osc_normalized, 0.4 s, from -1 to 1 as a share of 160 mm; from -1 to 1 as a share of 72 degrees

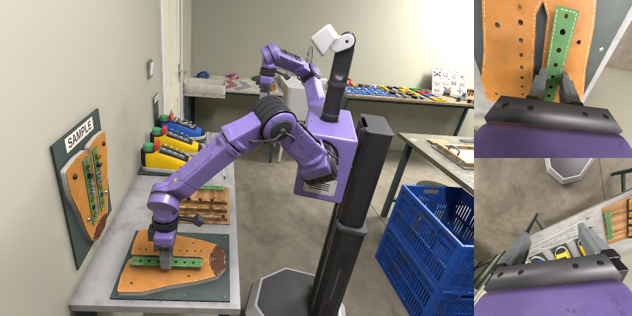R 325 -224 318, 0 0 -100, 0 100 0, 94. L 444 525 42, 0 0 -100, -28 96 0, 29. Base. Camera 141 1113 707, 19 -87 -45, -97 -25 8

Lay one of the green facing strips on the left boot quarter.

[0.000, 0.000, 0.000, 0.000, 0.000, 0.000, -1.00, 0.000, -0.014, -0.035, 0.000, 0.000, 0.000, 0.99, 0.000, 0.000, 0.000]
